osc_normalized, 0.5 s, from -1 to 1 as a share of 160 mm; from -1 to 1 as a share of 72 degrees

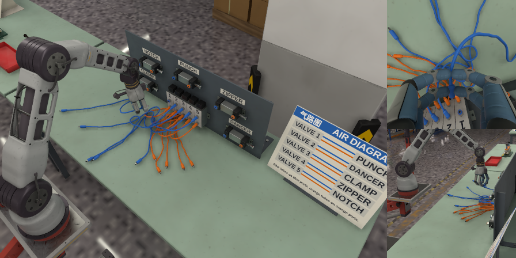R 854 106 131, 7 -2 -100, 40 92 0, 0, tips 19 -8 130, 18 7 129, -18 11 131, -18 -11 131. Base. Camera 278 -740 1089, 50 45 -74, 65 -76 -2

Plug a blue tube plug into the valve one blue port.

[0.406, -0.206, -0.204, 0.001, -0.003, 0.271, 0.99, 0.000, 0.000, 0.000, 0.000, 0.000, 0.000, 0.000, 0.000, 0.000, 0.000, 0.000, 0.000, 0.000, 0.000, 0.000]
